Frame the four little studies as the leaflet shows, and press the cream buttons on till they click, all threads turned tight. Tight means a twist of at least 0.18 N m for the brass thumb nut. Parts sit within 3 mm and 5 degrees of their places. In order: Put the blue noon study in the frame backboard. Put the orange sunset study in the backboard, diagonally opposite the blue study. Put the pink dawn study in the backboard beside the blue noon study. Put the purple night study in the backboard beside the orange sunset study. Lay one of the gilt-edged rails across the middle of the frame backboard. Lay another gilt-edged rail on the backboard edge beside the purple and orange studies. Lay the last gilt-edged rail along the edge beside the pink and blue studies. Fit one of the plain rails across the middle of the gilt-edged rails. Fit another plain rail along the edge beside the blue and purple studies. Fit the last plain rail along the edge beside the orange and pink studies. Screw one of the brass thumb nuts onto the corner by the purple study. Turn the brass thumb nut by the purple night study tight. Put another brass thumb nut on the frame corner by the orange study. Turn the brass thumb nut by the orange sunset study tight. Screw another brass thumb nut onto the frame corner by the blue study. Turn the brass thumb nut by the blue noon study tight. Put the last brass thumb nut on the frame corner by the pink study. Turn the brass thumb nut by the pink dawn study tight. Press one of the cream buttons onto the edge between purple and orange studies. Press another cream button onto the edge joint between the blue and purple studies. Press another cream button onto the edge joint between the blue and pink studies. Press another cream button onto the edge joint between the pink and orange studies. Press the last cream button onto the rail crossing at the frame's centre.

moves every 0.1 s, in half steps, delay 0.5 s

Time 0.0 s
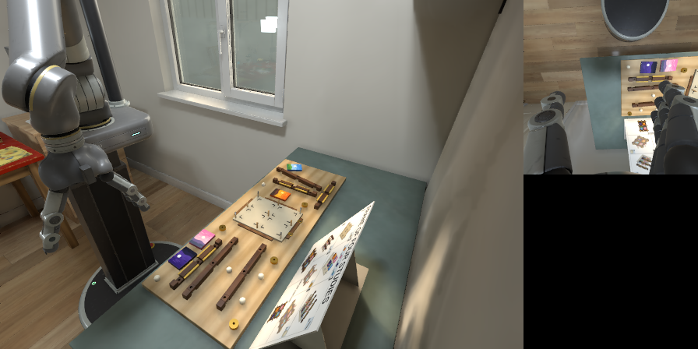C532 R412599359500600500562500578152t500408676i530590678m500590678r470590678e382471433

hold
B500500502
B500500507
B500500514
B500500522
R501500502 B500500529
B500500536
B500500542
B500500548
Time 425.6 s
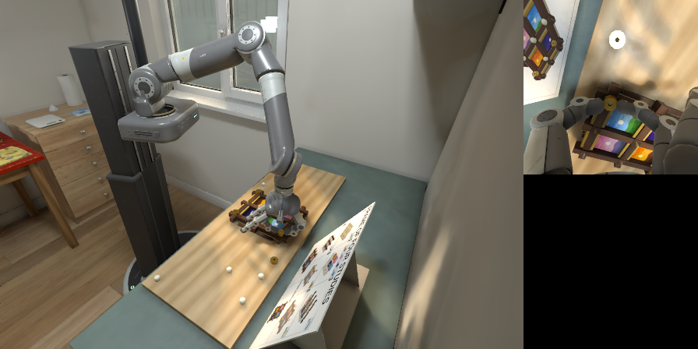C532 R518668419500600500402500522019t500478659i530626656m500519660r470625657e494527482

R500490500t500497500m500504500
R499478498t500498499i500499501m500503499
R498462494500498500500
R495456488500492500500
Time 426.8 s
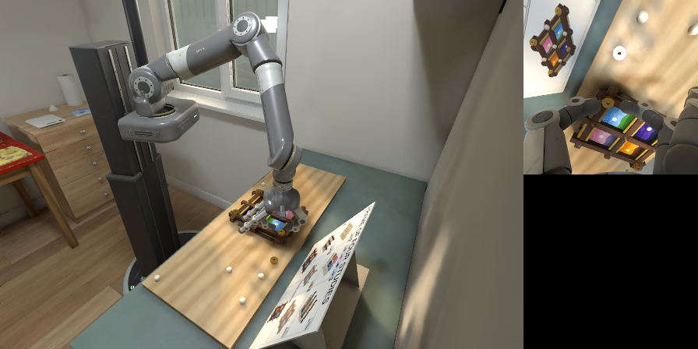C532 R516659412500600500400500505029t500472658i530625657m500525660r470624658e491521478

R499506496500496500500
hold
R500500500
hold
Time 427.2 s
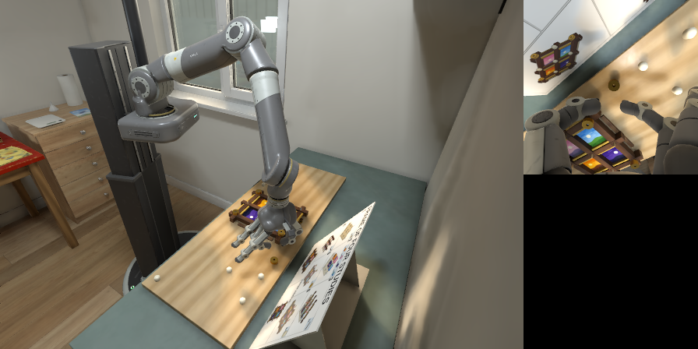C532 R512662397500600500405500468030t500472658i530625657m500525660r470624658e488523462

hold
R500504500
R498510501
R498522501
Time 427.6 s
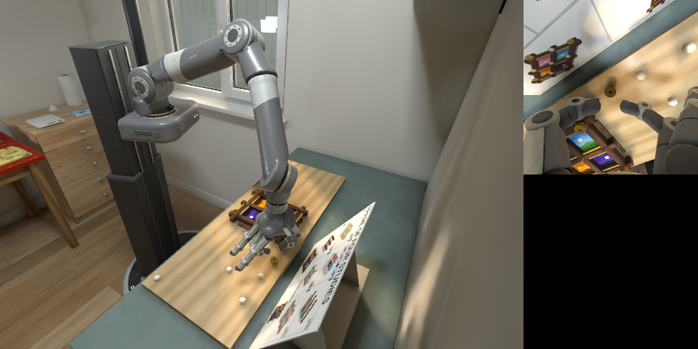C532 R512664395500600500407500463030t500472658i530625657m500525660r470624658e487524460

R500534500
R500540500
R500538500
R500526500
R500514500
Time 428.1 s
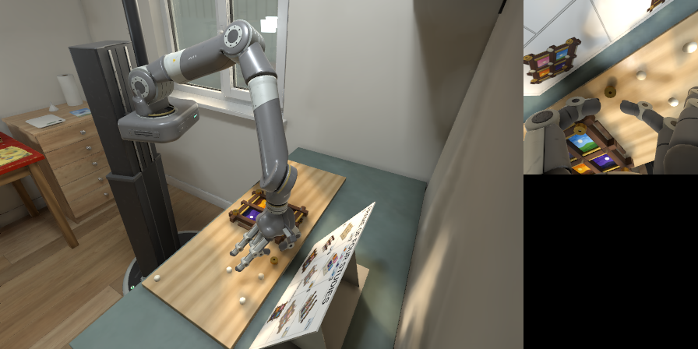C532 R511665395500600500407500463030t500472658i530625657m500525660r470624658e487525459

hold
hold
hold
Rt500506500m500495500
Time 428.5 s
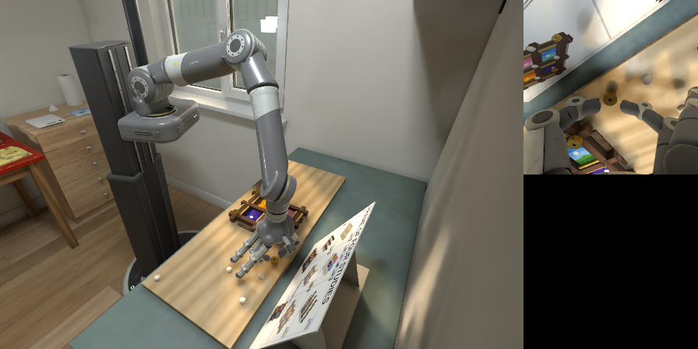C532 R511673395500600500407500463030t500472658i530625657m500525660r470624658e489531457

hold
Rt500506500m500495500
Rm500495500
Rt500503500m500495500
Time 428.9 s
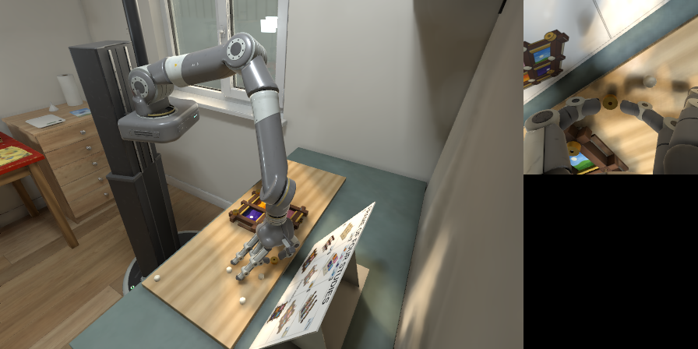C532 R511675395500600500407500463030t500472658i530625657m500525660r470624658e489532457

Rt500500499m500496498r500501499
Rt500506496i500497503m500487493r500498502
Rt500512492i500493506m500479487r500494505
Rt500515491i500492507m500477486r500491507
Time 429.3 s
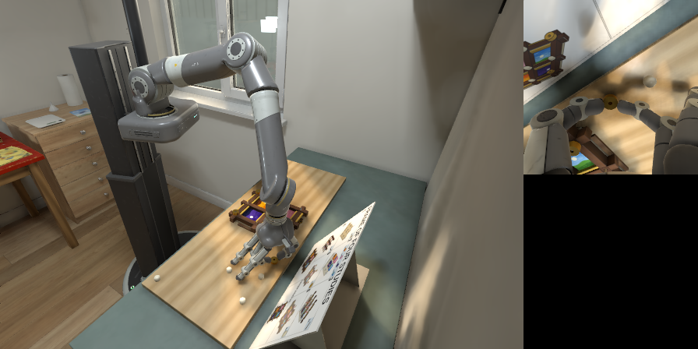C532 R512675395500600500407500463019t500478658i530625657m500520660r470624658e489532457

Rt500516491i500492506m500475486r500491507
Ri500492506r500494504
Rt500517490i500492506r500498502
Ri500492505m500475485
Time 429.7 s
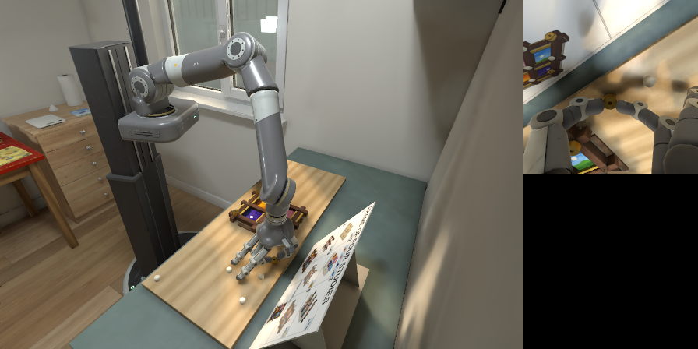C532 R511675395500600500407500463018t500478658i530623658m500518660r470622659e489532457

R500498500
R500494500r500499500
R500478500i500494503r500497502
R500456500i500493504r500495503
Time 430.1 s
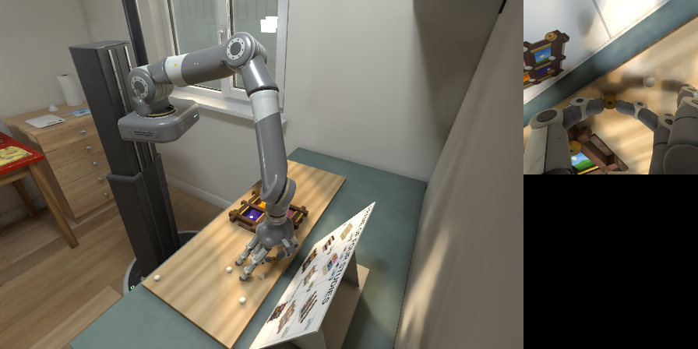C532 R511675395500600500407500463017t500478658i530613667m500518660r470608670e489532457

R500436500
R498422501i500495502
R500422500500498500500
R501434502500496500500i500497501r500498501
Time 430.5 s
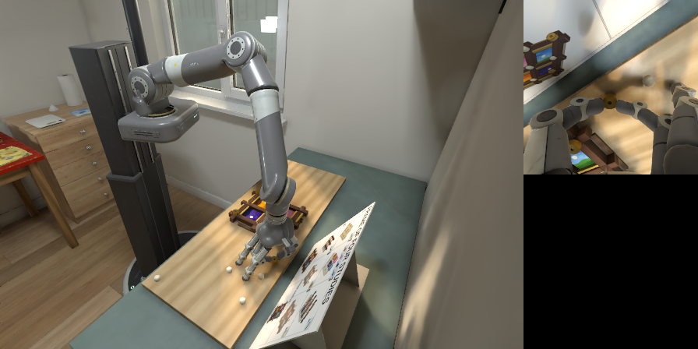C532 R511674395500600500407500463017t500478659i530606671m500518660r470607670e489531457

R504454507501482502500
R508476515501462502500
R513492523501440502500i500498501r500498501
R516498531500418500500
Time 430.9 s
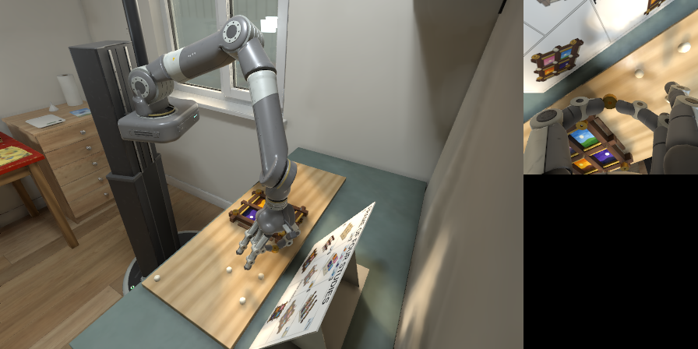C532 R511659395500600500407500463017t500478659i530598675m500518660r470604673e487522461

R518500535500406500500
R519500539500400500500
R520500541500398500500r500498501
R519500539501398502500
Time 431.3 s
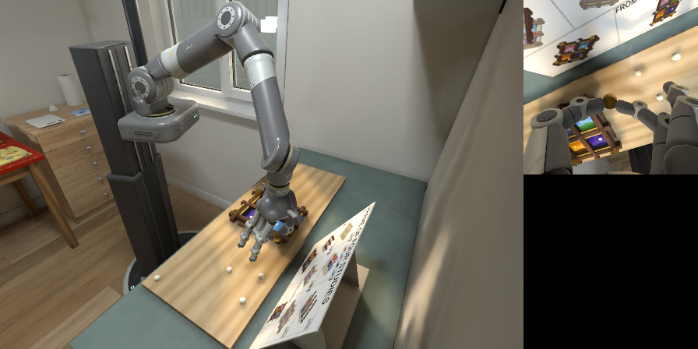C532 R513650397500600500417500444017t500478659i530596676m500518660r470602673e483514463

R519500539503398500500
R520500538502398499500
R519498539500398500500
R520498541500396500500
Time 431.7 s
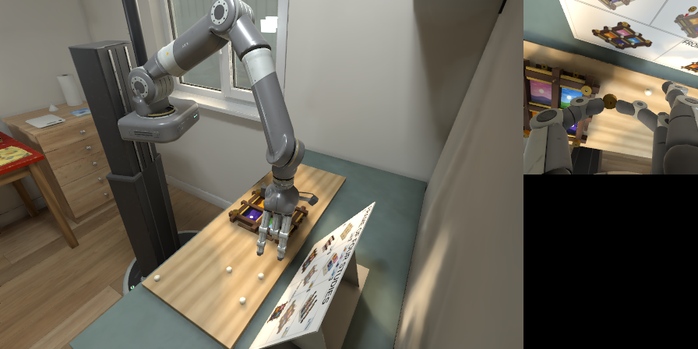C532 R517651406500600500475500403017t500478659i530595676m500518660r470601674e480509461

R519500539500398500500
R520500538500398500500
R519500539501398502500
R519500539501398502500
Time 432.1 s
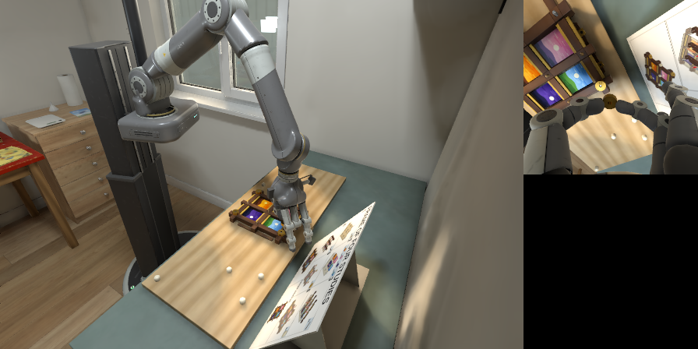C532 R521651414500600500551500414017t500478659i530595676m500518660r470599675e476506458

R520500538502398499500
R520500538502398499500
R519500539500398500500
R520500541500398500500
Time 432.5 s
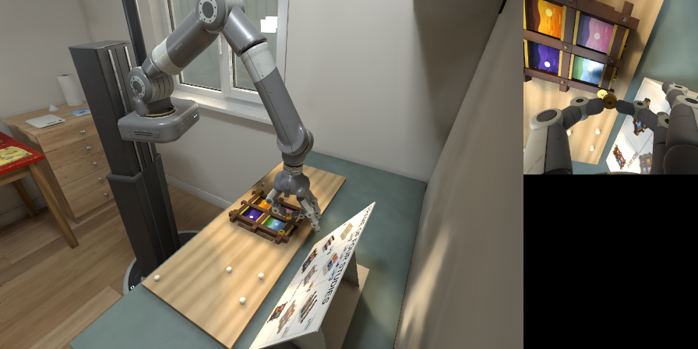C532 R525650423500600500597500477017t500478659i530595676m500518660r470599675e473504456

R520500541500398500500
R519502539500398500500
R519510539500398500500t500517489m500476486r500499500
R520518538502398499500
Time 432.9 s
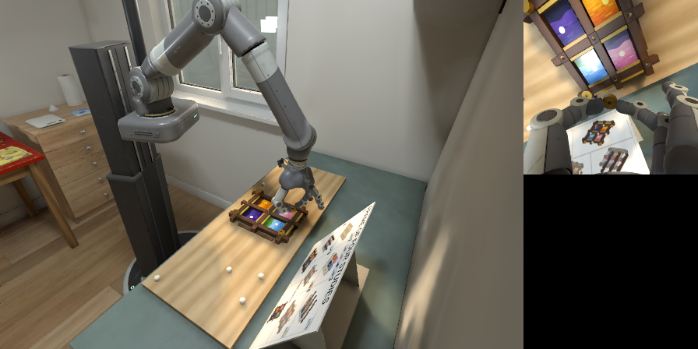C532 R530651432500600500585500553017t500478659i530595676m500518660r470599675e471504452

R520528538502398499500
R517534538500400500500r500497501
R515534535500412500500
R515530529500428500500
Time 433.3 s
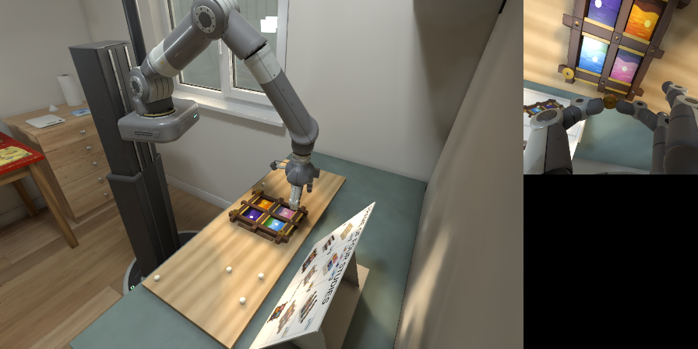C532 R534651441500600500521500598017t500478659i530595676m500518660r470599675e471506449

R510520518499450498500
R504510510500472497500
R501504504502488499500
hold
